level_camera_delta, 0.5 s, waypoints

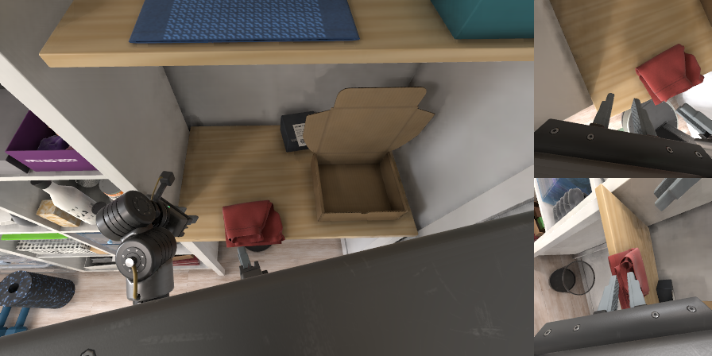R -66 704 153, -33 42 85, -2 -90 44, 17. L -208 632 239, 24 91 35, 83 0 -56, 32. Base. Head -13 60. Camera 740, 0 87 49, 100 0 0

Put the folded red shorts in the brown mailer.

R500500498501500499512 L500500500 B500500500 E500500
